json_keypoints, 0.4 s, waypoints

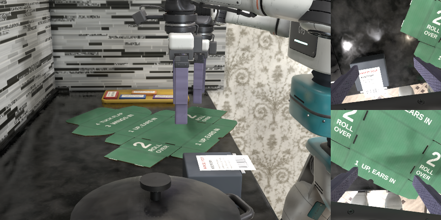R 412 -87 997, 2 1 -100, -18 -98 -1, 128. L 490 244 1049, -1 -3 -100, -1 -100 3, 128. Base. Camera 539 1078 1291, -2 -96 -28, -100 2 0
{"right": {"points": [409.7, -87.5, 1116.5, 424.9, -13.8, 997.2, 398.8, -159.5, 995.8]}, "left": {"points": [490.5, 247.6, 1168.8, 488.8, 170.1, 1051.0, 490.7, 318.0, 1046.7]}, "base": [0.0, 0.0, 0.000]}

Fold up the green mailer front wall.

{"right": {"points": [358.5, -78.5, 1101.0, 404.1, -41.2, 984.1, 329.0, -113.8, 978.5]}, "left": {"points": [493.6, 163.6, 1139.8, 482.9, 107.1, 1029.2, 490.6, 173.1, 1015.5]}, "base": [0.2, -0.1, 0.000]}
